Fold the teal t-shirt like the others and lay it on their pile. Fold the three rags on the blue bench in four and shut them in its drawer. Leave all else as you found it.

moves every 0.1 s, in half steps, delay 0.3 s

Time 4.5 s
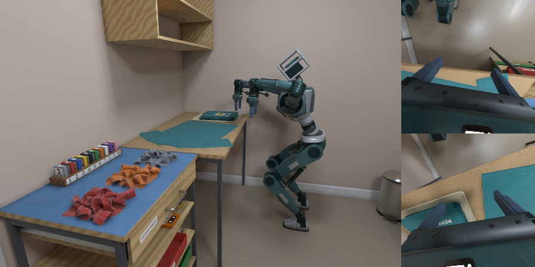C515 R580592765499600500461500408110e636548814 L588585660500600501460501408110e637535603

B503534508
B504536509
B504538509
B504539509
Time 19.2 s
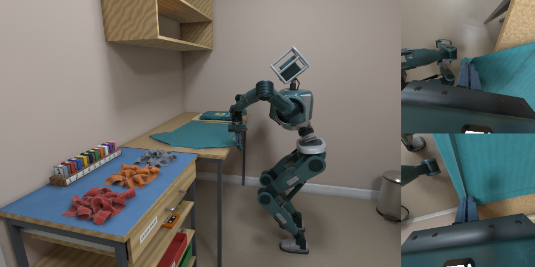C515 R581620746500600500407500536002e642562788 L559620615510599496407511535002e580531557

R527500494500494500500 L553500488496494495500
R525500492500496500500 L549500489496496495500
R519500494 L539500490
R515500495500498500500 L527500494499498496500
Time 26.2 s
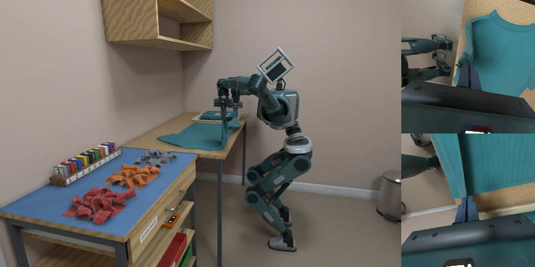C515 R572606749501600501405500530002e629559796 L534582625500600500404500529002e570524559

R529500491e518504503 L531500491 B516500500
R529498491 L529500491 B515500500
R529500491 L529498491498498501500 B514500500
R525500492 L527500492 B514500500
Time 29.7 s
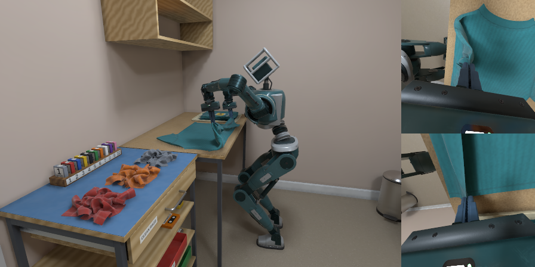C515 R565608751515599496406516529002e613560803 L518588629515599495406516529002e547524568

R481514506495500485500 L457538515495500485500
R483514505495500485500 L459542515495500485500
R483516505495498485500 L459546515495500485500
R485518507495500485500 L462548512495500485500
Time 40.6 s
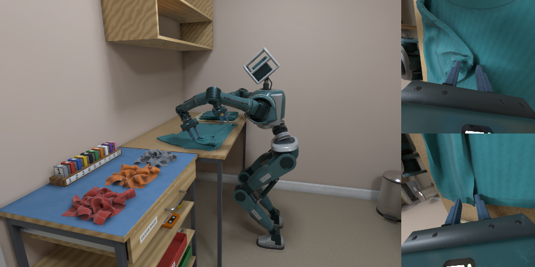C515 R553617755543589487415545526030e594564798 L492617638543589487415545526034e518541597

R507498496509500531500 L481474508509500531500
R513498494509500531500 L485478507511500530500
R517498493509500529500 L489482504511500528500
R519498492508500525500 L492484502508500525500
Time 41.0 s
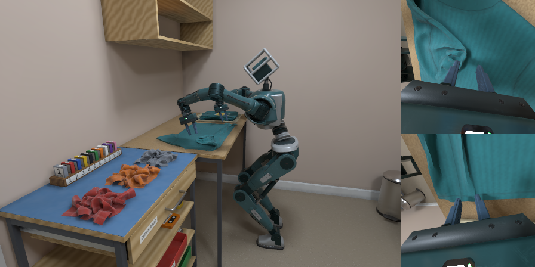C515 R551613755525597492408526528030e599560800 L485609640525597492408526528038e522536594

R519500492506500519500 L497490503506500519500
R517500493504500513500 L499494502504500513503
R510500497502500508500 L498498501502500508500
R502500499
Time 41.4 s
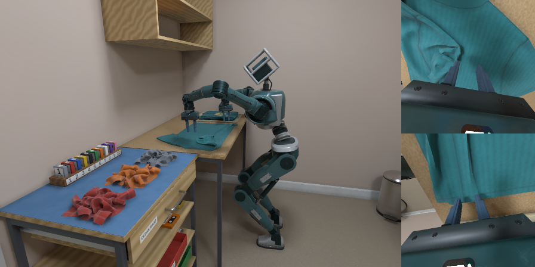C515 R555613753505600498404505529030e609561802 L483605641505600499405505530038e527532587

hold
hold
hold
hold
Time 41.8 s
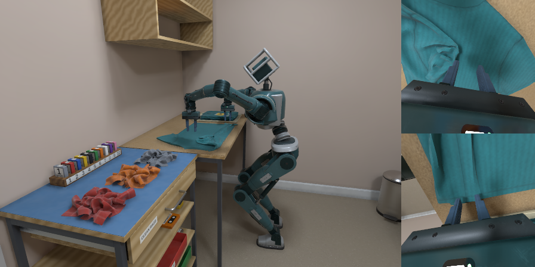C515 R557613753500600500404500529030e613561803 L483604641500600500404500530041e528531585

R501516504
R504530505
R504536505
R503532503
R501520504
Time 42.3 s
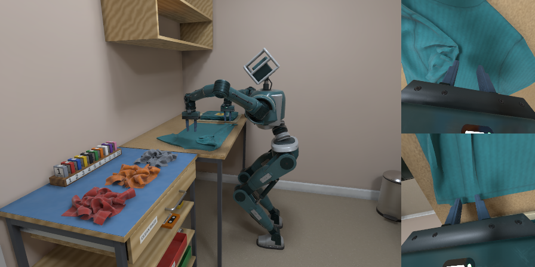C515 R557615753500600500404500529030e613561803 L483604641500600500404500530041e528531585

R501508502
hold
hold
hold
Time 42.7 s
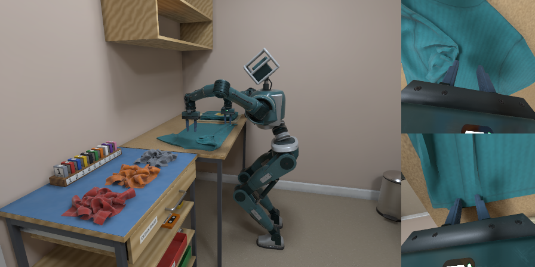C515 R557620754500600500404500529030e614564803 L483604641500600500404500530041e528531585

R500500500
R500502500
R500504500
R500506500
hold
R500504500
R500504500
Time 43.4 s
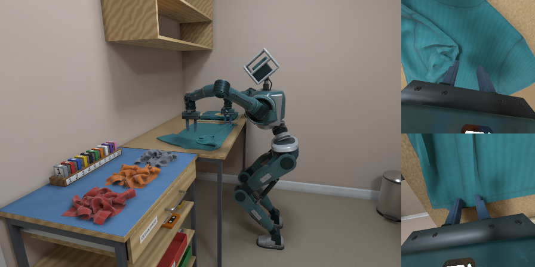C515 R557621754500600500404500529030e614564803 L483604641500600500404500530041e528531585

R500504500500500500495
R500504500
R500504500
hold
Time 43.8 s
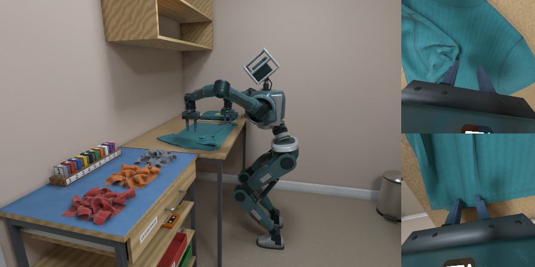C515 R557622754500600500404500529030e614564803 L483604641500600500404500530041e528531585

R500504500500500500495
hold
hold
hold
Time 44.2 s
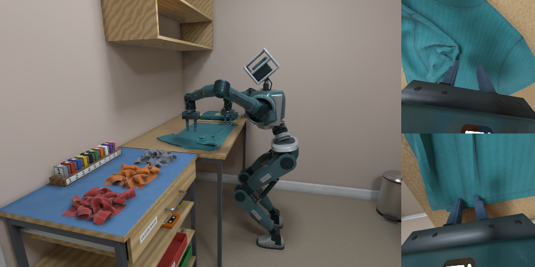C515 R557622754500600500404500529025e614564803 L483604641500600500404500530041e528531585

R500502500500500500494
R500504500
hold
hold
R502502499499500498495
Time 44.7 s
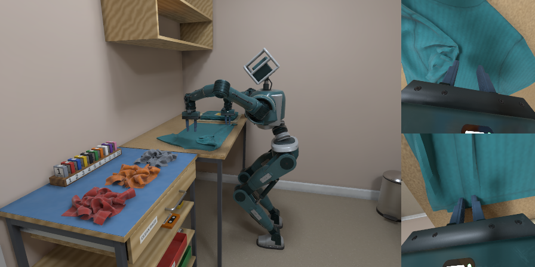C515 R557622754500600500404500529017e614564803 L483604641500600500404500530041e528531585

hold
R500504500500500500497
hold
hold
hold
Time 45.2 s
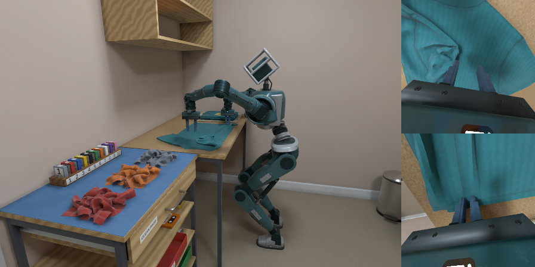C515 R557622753500600500404500529010e613564803 L483605641500600500404500530041e528531585

R501504502500500500495
hold
hold
hold
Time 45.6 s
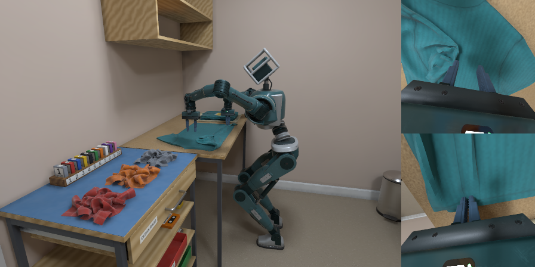C515 R557622753500600500404500529003e613564803 L483604641500600500404500530041e528531585

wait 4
R496490501
R490478503
R483480505
R481488506
R479496506
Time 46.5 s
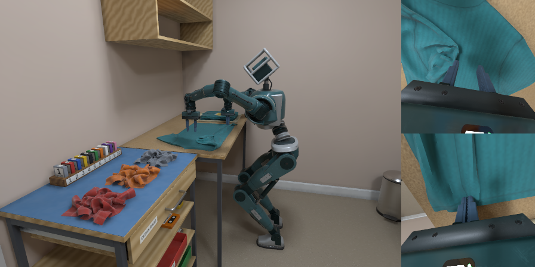C515 R557622754500600500404500529002e613564803 L483604641500600500404500530041e528531585

R475500508
R471504509
R471504509
R481502506500500500500
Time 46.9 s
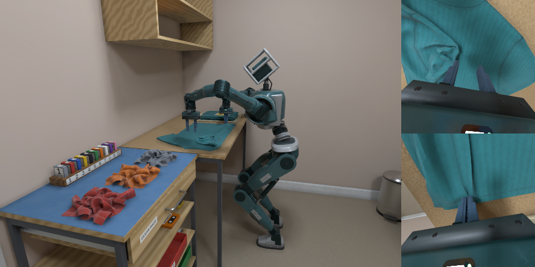C515 R553619755500600500404500529002e611563803 L483604641500600500404500530041e528531585

hold
hold
R500500500
hold
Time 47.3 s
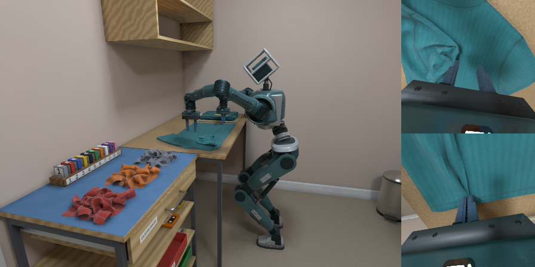C515 R548619756500600500404500529002e607563802 L483604641500600500404500530041e528531585

R499504502
R499508502
R500508500
hold
hold
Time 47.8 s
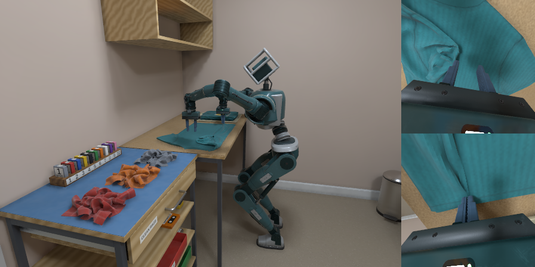C515 R547620757500600500404500529002e607563802 L483604641500600500404500530041e528531585

hold
R498498501500500500513
R494496502500500500522
R489486504
R481470506500500500519e486484496
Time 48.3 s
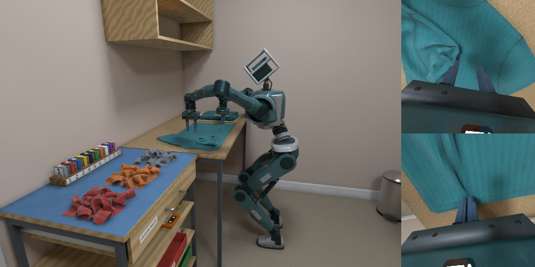C515 R547620757500600500404500529002e607564802 L483604641500600500404500530041e528531585

R471448509e479472492
R466436511e477474492
R475456506e484484495
Re493494498
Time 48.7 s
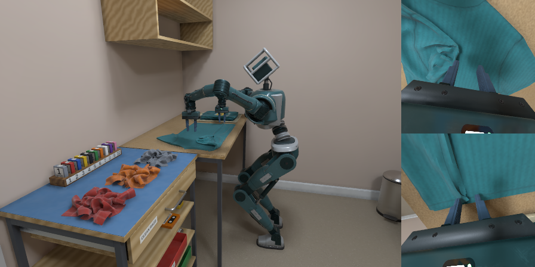C515 R545617757500600500404500529031e606562802 L483604641500600500404500530041e528531585

R500500500
hold
hold
L499498498500498500500
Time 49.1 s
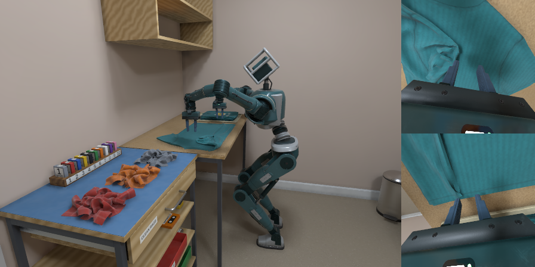C515 R540608759500600500404500529032e602559800 L483605641500600500404500530041e528531585

L498496494501496502500
L494492487501492502500
L492490480501488504500
L489484472501484504500
L488480466504480505500e520488477
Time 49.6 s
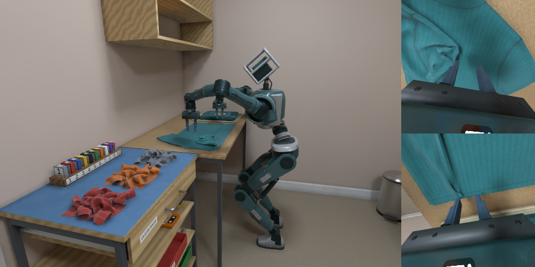C515 R540608759500600500404500529032e602559800 L483604640500600500404500528041e529530584

L486476460504474507500e524486476
L486474454504470507500e529488470
L486474448506466506500e532490467
L485470444508464506500e535492464
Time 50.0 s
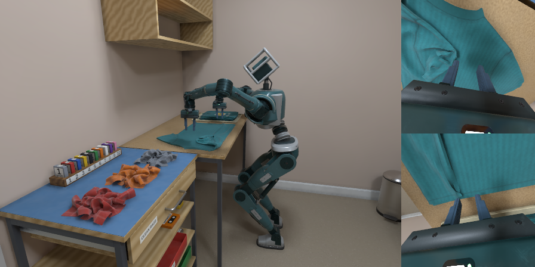C515 R540608759500600500404500529032e602559800 L480600634496600502401496515041e532529580

L488470441511460507500e540494459
L491470438512458507500e543498456
L493472437514456506500e547502454
L495474437518452505500e549508454
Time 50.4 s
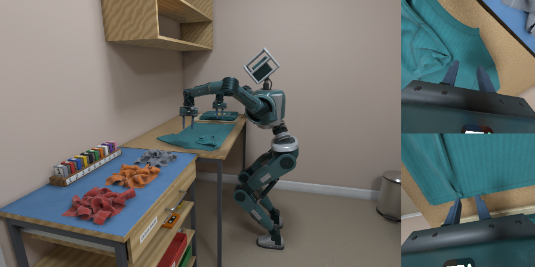C515 R540608759500600500404500529032e602559800 L478595624491599505401492493041e538527573

L500478437520452504500e551514453
L503484441524452503500e551520453
L505488446528450502500e549528454
L504492453531450499500e545534455
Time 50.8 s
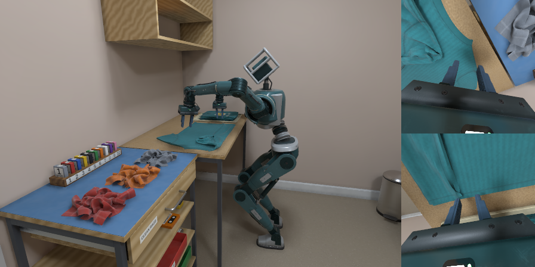C515 R540608759500600500404500529032e602559800 L477589609483598514411491456041e548528564

L505498461532452496500e540542459
L506504471534454494500e536548462
L505508484538456493500e531556465
L505512494539460490500
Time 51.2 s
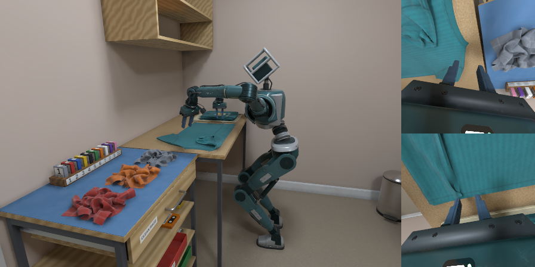C515 R540608759500600500404500529032e602559800 L478587599476594525429501430041e558533553

L502518501536468489500
L499524504531478491500e505570482
L498530507522490491500e498576486
L497536509515500493500e486572494
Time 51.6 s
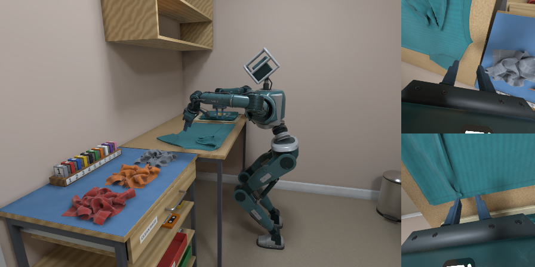C515 R540608759500600500404500529032e602559800 L479589596471586541455526415041e565545546

L496540514510508493500e478564503
L495540525506514494500e471562509
L493538538503518497500e460558514
L490532549501520498500e454548520
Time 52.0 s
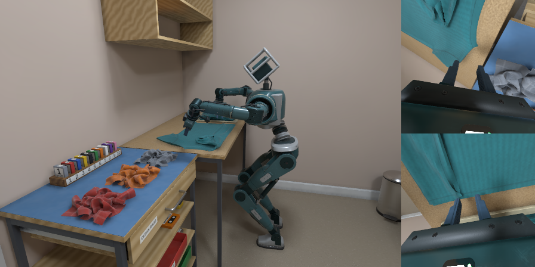C515 R540608759500600500404500529032e602558800 L478596598473579555465545418041e565560543

L488524558499524498500e449536526
L489518560496524499500e445528531
L490512564492526502500e445518533
L490506564490526503500e443510538
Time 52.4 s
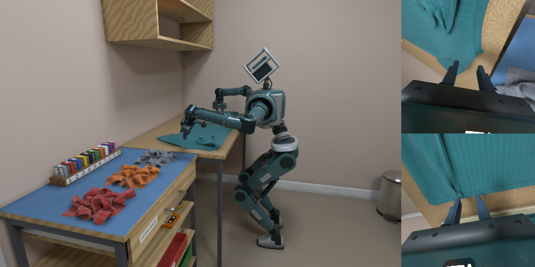C515 R540608759500600500404500529032e602558800 L477603605482578559457548424041e557572546

L490498564489526504500e443500540
L490494562487526504500e444488542
L490488557483524507500e450482540
L490484551481524508500e452474542
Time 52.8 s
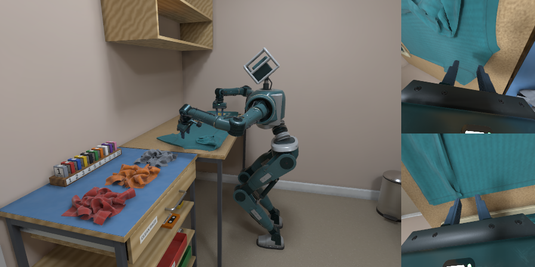C515 R540608759500600500404500529032e602559800 L475606619493581558443544431041e545576553

L491482545481522508500e458470540
L491478540480520510500e462466539
L492476534480518510500e467466535
L492474530480516510500e473466535
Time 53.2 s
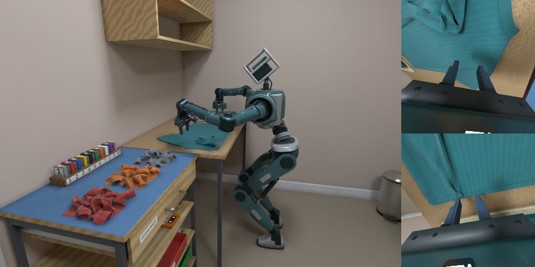C515 R540608759500600500404500529032e602559800 L472603633500588547427532439041e534572562

L492474523480514510500e475464535
L491474519480512510500e480466531
L492474515482510510500e487464525
L493476512484508509500e490466522
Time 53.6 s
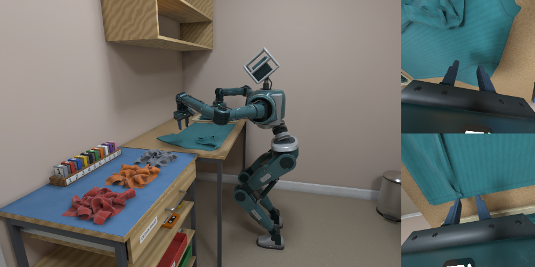C515 R540608759500600500404500529032e602558800 L471597640498594533418517446041e527565570

L494478506486506509500e491472519
L494480506487506506500e493474519
L495484504489504505500e496478514
L497488503493504504500e495486512
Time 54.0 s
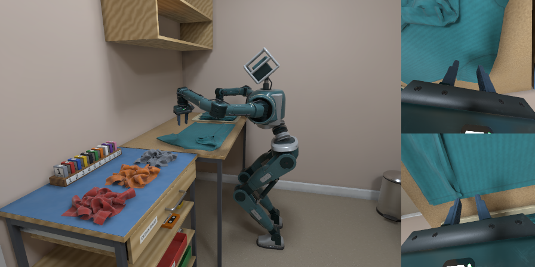C515 R540608759500600500404500529032e602558800 L469592642493598521413505450041e523558576

L499492502495502504500e498490507
L498494501e499492504
hold
L500500500
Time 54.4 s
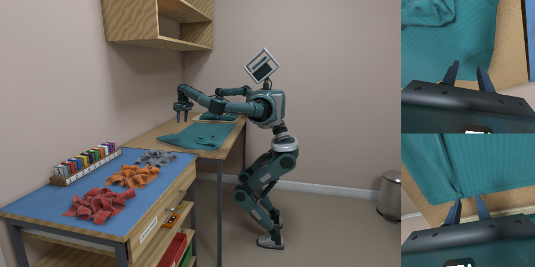C515 R540608759500600500404500529032e602558800 L468589643490598515412498453041e522553579

hold
hold
B501500500
B509500500
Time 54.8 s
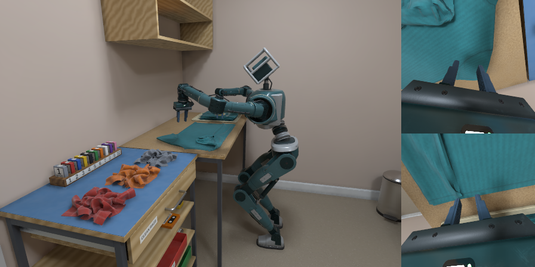C515 R540608759500600500404500529032e602559800 L468588643489598514412497453041e522552580

B521500500
B527500500
B520500500
hold
hold
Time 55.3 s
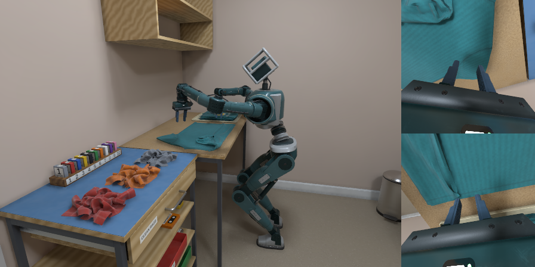C515 R537608760500600500404500529032e599559802 L465588644489598514412497453041e519552581

hold
hold
hold
hold
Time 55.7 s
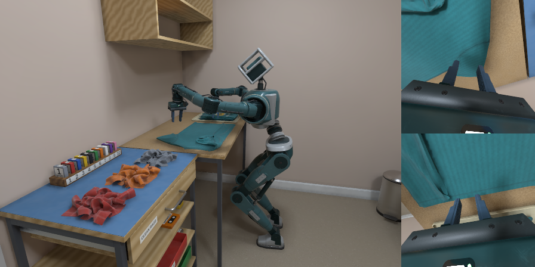C515 R532608761500600500404500529032e594559803 L460588646489598514412497453041e514552583

R487502504 L490508503502498499500
R471506509 L479518506502496501497
R454510514499500498500 L466528512504496501500
R441510520 L457534515506494500500
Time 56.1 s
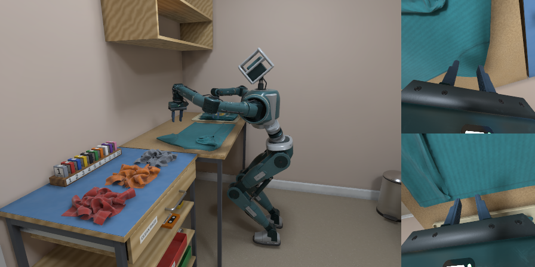C515 R532608761500600500404500529032e594559803 L460588646489598514412497453041e514552582

R430512524499500498500 L449542518506492500500
R422514526 L443548518507492502500
R420516526499500498500 L441548518509492501500
R420514526 L441548518509490501500
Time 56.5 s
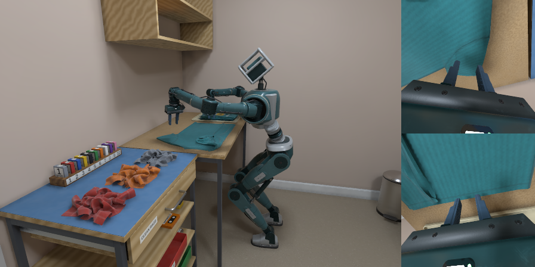C515 R521610765501600500404501529032e588559801 L452595649489598517414499449038e512555586

R420514526 L441548520509490501497
R420514526500500500500 L441548520507492502500
R426514525499500498500 L445544519507492502500
R433512520 L451540517507492502500
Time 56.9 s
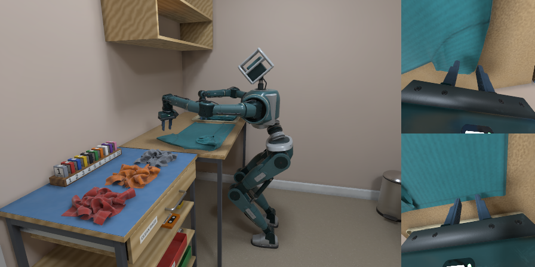C515 R504613770503600499404503529032e576560795 L440605652487597522417502444038e508560594

R448508516 L462530512505494503500
R464506511 L473520508505496503500
R481502508 L487510504502498501500
hold
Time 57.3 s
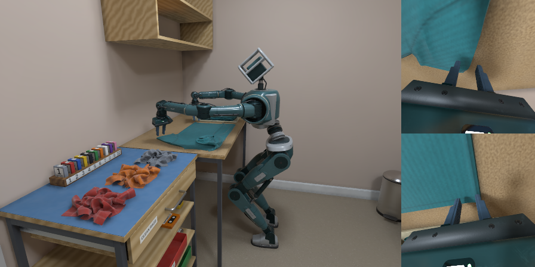C515 R489616775504600498405505529032e563562786 L429614656485595526421504439035e504565605

hold
R500500500500500500500
hold
hold
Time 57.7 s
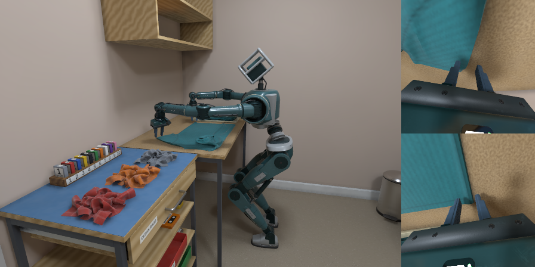C515 R486616776504600499404504529032e559563782 L427616657484595527421505439035e504567610

R501510502 L500508506
R501518504 L502518512
R502524506 L503524518
R502522506 L503520516e497500509
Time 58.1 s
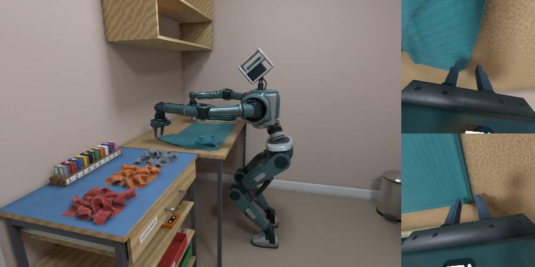C515 R486616776504600498404504529032e559563782 L427616657484595527421504439035e504567610

R501514504 L501512510e500500506
R501506502 Le502500499
hold
hold
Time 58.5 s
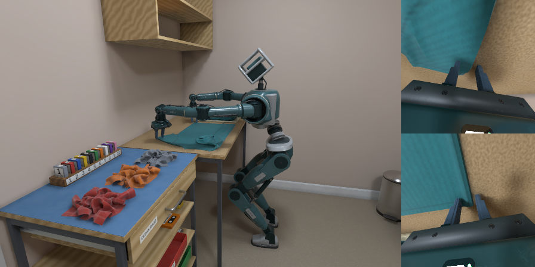C515 R486621777504600498404504529032e559565783 L427620660484595527421504439035e504568612

hold
R500502500 L500502500
R500506500 L500506500
R500508500 L500508500
R500508500 L500508500
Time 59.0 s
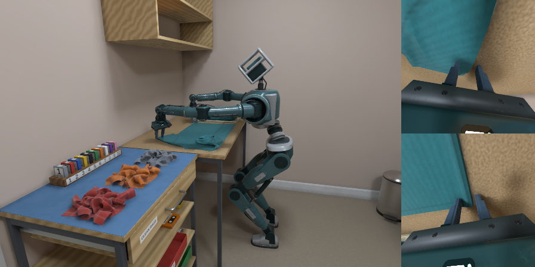C515 R486621777504600498404504529032e559565783 L427621660484595527421504439035e504568612

R500506500 L500506500
R500506500 L500506500
R500508500 L500508500
L500508500
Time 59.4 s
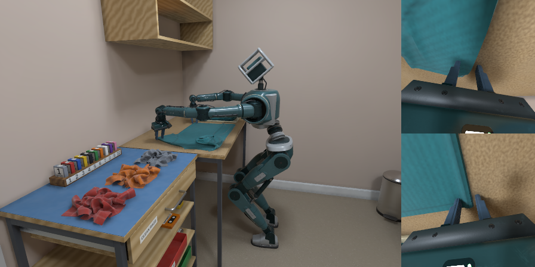C515 R486623777504600498404504529032e559566783 L427622660484595527421504439035e504569612

L498508501
R502508499500500500497 L500508500500500500494
L501508502
R504508499500500500493 L501510502500500500492
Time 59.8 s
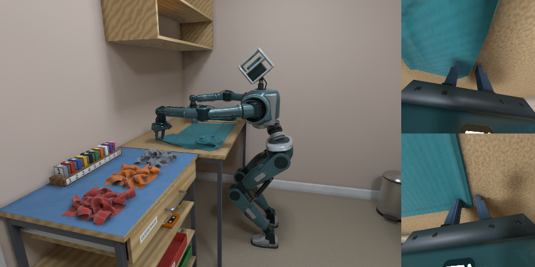C515 R486623777504600498405504529032e559566783 L427623660484595527421504439035e504569612

R504508499 L501510502
R502508499500500500495 L502510499498500499495
R504508499 L502510501
R504508499500500500495 L502510501498498501495
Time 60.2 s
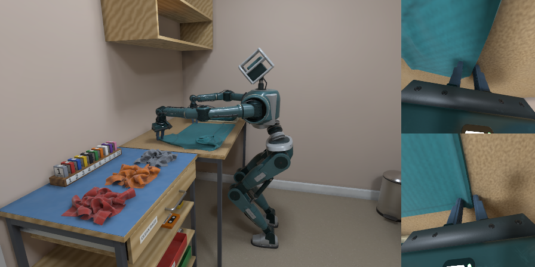C515 R487623777504600499404504529024e559566783 L428623661484595528421505439024e504570612

R504508499
R504508499500500500495 L502510499500500500495
R506508498 L502510501
R504508499500500500497 L502510501498500499497
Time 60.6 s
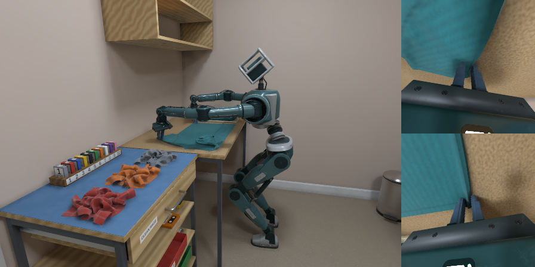C515 R488623777504600499404504529015e560566784 L428623661483595527421504438015e504570611

R506508498499500498500
R504508499 L502510501
R506508498
R506508498 L504510501
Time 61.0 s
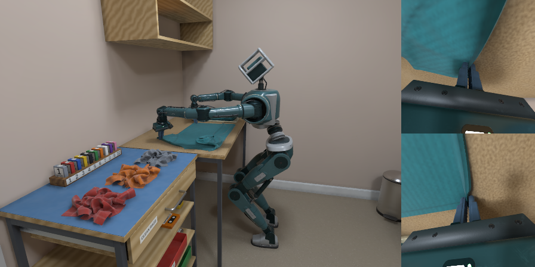C515 R488623776503600499404504529006e561566785 L429623662484595528421505439005e504570610

R504508499499500498495 L504510501499500498495
L502510501
hold
hold
